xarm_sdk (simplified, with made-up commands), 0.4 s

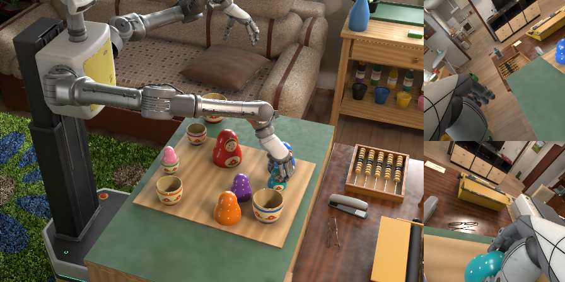R 860 -172 101, 0 0 -100, 82 -57 0, 39, tips 14 23 134, 26 76 136, 6 80 136, -11 72 131. L 582 342 315, 0 0 -100, -100 0 0, 104, tips 9 10 133, 25 -112 135, 6 -113 135, -11 -113 131. Base. Camera 1040 -1551 1297, -23 76 -61, 96 29 -1
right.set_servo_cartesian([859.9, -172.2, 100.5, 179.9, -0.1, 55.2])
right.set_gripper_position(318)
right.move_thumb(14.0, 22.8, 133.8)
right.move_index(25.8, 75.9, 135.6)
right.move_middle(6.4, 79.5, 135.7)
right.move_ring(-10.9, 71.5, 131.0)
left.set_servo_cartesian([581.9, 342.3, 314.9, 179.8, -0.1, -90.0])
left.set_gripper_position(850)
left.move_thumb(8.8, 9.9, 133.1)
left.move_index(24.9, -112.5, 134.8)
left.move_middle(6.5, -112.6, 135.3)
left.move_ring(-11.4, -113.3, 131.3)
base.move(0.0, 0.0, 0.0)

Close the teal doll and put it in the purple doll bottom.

right.set_servo_cartesian([781.1, -171.1, 163.1, 180.0, 0.2, 41.8])
right.set_gripper_position(198)
right.move_thumb(17.6, 57.1, 122.0)
right.move_index(23.2, 54.2, 129.3)
right.move_middle(6.5, 65.8, 132.1)
right.move_ring(-10.9, 71.5, 131.1)
left.set_servo_cartesian([581.1, 342.6, 315.2, 179.8, 0.0, -90.0])
base.move(0.0, 0.1, 0.0)
